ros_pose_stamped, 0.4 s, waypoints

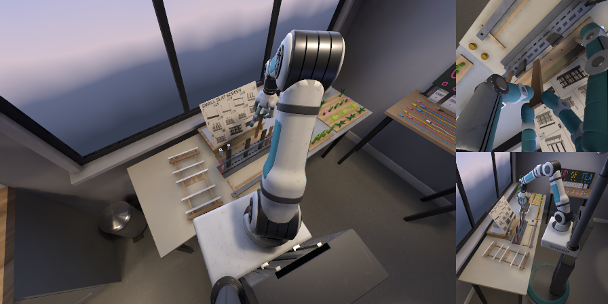R 528 -280 376, 0 0 -100, 100 5 0, 17, tips 0 -11 141, 90 -29 145, 15 11 145, -16 12 144, -90 -29 145. Base. Camera 7 156 1015, 50 -22 -83, -41 -91 0
pose: {position: {x: 0.5278, y: -0.2803, z: 0.3763}, orientation: {x: -0.691, y: -0.723, z: -0.001, w: 0.002}}
gripper: {position: 0.0169}
thumb: {thumb_x: 0.0000, thumb_y: -0.0105, thumb_z: 0.1406}
index: {index_x: 0.0896, index_y: -0.0292, index_z: 0.1449}
middle: {middle_x: 0.0153, middle_y: 0.0112, middle_z: 0.1445}
ring: {ring_x: -0.0159, ring_y: 0.0119, ring_z: 0.1443}
little: {little_x: -0.0902, little_y: -0.0290, little_z: 0.1447}
base: {forward: 0.0000, left: 0.0000, turn_left: 0.000}

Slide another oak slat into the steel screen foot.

pose: {position: {x: 0.5042, y: -0.2950, z: 0.3764}, orientation: {x: -0.651, y: -0.760, z: -0.001, w: -0.002}}
gripper: {position: 0.0020}
thumb: {thumb_x: 0.0000, thumb_y: -0.0107, thumb_z: 0.1404}
index: {index_x: 0.0907, index_y: -0.0296, index_z: 0.1448}
middle: {middle_x: 0.0075, middle_y: 0.0097, middle_z: 0.1415}
ring: {ring_x: -0.0074, ring_y: 0.0099, ring_z: 0.1413}
little: {little_x: -0.0891, little_y: -0.0289, little_z: 0.1453}
